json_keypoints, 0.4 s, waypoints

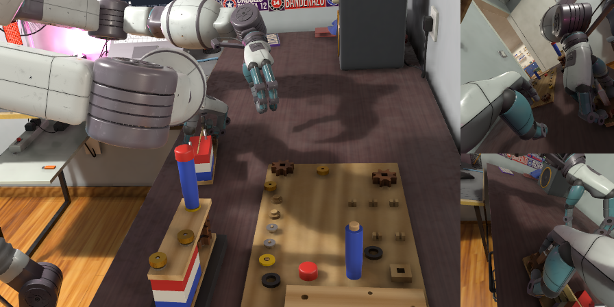R 574 192 17, -14 11 -98, 78 63 -4, 23, tips 25 28 134, 25 87 135, 9 56 79. L 725 207 99, 8 -42 -90, -15 89 -43, 60, tips 21 -18 153, 30 -98 154, 6 -99 154. Base. Camera 666 -1069 634, -2 89 -46, 100 -2 -10
{"right": {"points": [590.8, 179.2, 134.8, 557.6, 179.0, 17.5, 590.8, 205.6, 15.8], "thumb": [25.1, 28.2, 133.6], "index": [25.1, 86.8, 135.2], "middle": [8.8, 55.8, 78.8]}, "left": {"points": [716.3, 257.6, 207.8, 719.2, 242.9, 82.1, 731.6, 171.2, 116.5], "thumb": [21.3, -17.6, 153.4], "index": [29.8, -98.2, 154.5], "middle": [6.0, -98.7, 154.5]}, "base": [0.0, 0.0, 0.000]}

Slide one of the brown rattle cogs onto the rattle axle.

{"right": {"points": [590.8, 180.0, 133.9, 557.4, 178.5, 16.6, 590.8, 205.7, 14.7], "thumb": [25.2, 27.2, 133.6], "index": [25.1, 87.8, 135.2], "middle": [8.8, 55.0, 79.4]}, "left": {"points": [716.4, 257.6, 207.5, 719.2, 242.7, 81.8, 731.6, 171.3, 116.2], "thumb": [21.3, -17.4, 153.4], "index": [29.8, -98.5, 154.5], "middle": [6.0, -98.2, 154.5]}, "base": [0.1, 0.0, 0.000]}
